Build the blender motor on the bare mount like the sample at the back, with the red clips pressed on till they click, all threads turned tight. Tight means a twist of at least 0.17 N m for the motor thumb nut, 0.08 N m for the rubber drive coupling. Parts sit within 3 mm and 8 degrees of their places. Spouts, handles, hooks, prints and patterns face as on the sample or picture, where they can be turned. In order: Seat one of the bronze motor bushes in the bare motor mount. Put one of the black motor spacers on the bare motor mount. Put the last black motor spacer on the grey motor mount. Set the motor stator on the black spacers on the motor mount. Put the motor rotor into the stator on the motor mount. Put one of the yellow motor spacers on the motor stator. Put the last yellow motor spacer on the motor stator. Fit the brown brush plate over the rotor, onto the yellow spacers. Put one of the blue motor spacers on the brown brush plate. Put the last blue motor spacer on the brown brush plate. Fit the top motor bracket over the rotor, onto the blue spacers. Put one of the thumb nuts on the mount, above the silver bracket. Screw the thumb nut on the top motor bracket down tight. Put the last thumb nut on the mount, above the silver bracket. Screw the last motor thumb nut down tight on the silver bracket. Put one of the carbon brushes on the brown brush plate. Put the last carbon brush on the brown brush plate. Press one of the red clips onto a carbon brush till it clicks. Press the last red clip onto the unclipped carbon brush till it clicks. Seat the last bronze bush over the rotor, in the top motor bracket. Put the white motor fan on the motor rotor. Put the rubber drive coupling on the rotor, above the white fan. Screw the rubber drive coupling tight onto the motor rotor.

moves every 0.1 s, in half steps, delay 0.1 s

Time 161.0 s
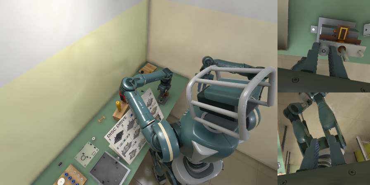C553 R611691399497587450600500494020e681646394 L545708406500600500577500564020e484636364

L498500499499610502500
L498500499499610502500e499508502
L498500499499610502500
L498500499499612502500
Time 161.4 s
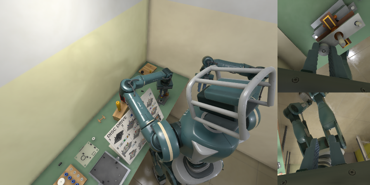C553 R611691399497587450600500494020e681645394 L545708406500600500599500486020e483639365

L498500499500586500500
L498500499500542500500
hold
hold
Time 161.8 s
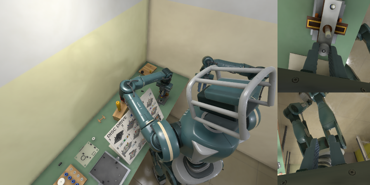C553 R611691399497587450600500494020e681645394 L545708406500600500580500440020e483640365

L498500499499498502510
L498500499499498502509
hold
hold
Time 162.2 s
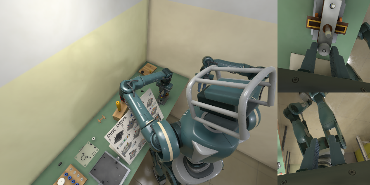C553 R611691399497587450600500494020e681645394 L544708406500600500581500441028e483640365

L502500501500492500500
L502500501500454500500
L500500500500412500500e503488499
L500500500500394500500
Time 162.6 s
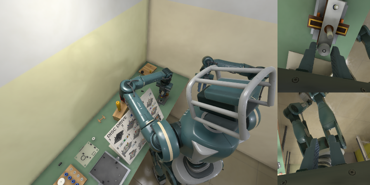C553 R611691399497587450600500494020e681645394 L545708406500600499592500461028e483639365

L500500500500390500500
L500500500500390500500e504484498
L500500500501390498500
L500500500500390500500
